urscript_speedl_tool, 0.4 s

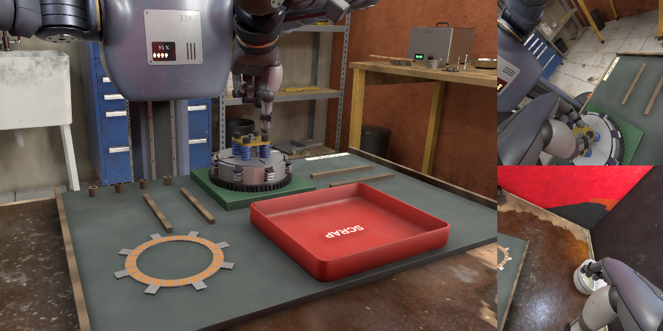R -342 -29 506, 0 100 0, 1 0 -100, 96, tips 15 -12 123, 21 106 124, 4 106 125, -13 107 122, -28 104 102. L 29 144 668, 0 100 0, -2 0 -100, 6, tips 15 -32 124, 15 -61 125, 6 -44 75, -10 -40 66, -21 -39 59. Camera 268, 1 31 95, 100 -2 0

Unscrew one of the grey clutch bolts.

speedl(in_tool([0.000, 0.000, 0.000, 0.00, 0.00, 0.00]), a=5) # right
rq_move(0) # right
set_thumb([0.000, 0.000, 0.000]) # right
set_index([0.000, 0.000, 0.000]) # right
set_middle([0.000, 0.000, 0.000]) # right
set_ring([0.000, 0.000, 0.000]) # right
set_little([0.000, 0.000, 0.000]) # right
speedl(in_tool([0.000, 0.003, 0.009, 0.00, 0.01, 0.03]), a=5) # left
rq_move(241) # left
set_thumb([0.000, 0.000, 0.000]) # left
set_index([0.000, 0.000, 0.000]) # left
set_middle([0.000, 0.000, 0.000]) # left
set_ring([0.000, 0.000, 0.000]) # left
set_little([0.000, 0.000, 0.000]) # left
